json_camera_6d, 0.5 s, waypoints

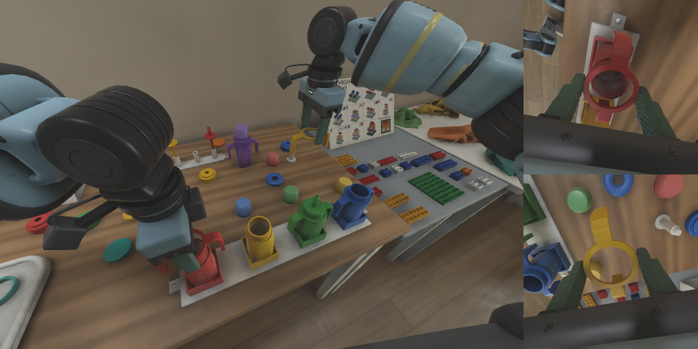R 133 -111 464, 2 72 69, -33 -65 69, 61. L -124 119 296, 0 73 69, -39 -63 67, 61. Base. Head -7 43. Camera 1286, 0 -73 -68
{"right": {"position": [0.133, -0.111, 0.464], "rotation": [-0.944, 0.239, -0.226, -0.328, -0.650, 0.686], "gripper": 0.061}, "left": {"position": [-0.124, 0.119, 0.296], "rotation": [-0.922, 0.266, -0.280, -0.386, -0.633, 0.671], "gripper": 0.061}, "base": [0.000, 0.000, 0.000], "head": [-0.122, 0.752]}

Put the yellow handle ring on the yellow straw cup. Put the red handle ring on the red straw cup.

{"right": {"position": [0.133, -0.111, 0.464], "rotation": [-0.945, 0.239, -0.226, -0.328, -0.650, 0.686], "gripper": 0.057}, "left": {"position": [-0.122, 0.133, 0.308], "rotation": [-0.917, 0.275, -0.288, -0.398, -0.632, 0.665], "gripper": 0.057}, "base": [0.000, 0.000, 0.000], "head": [-0.122, 0.753]}
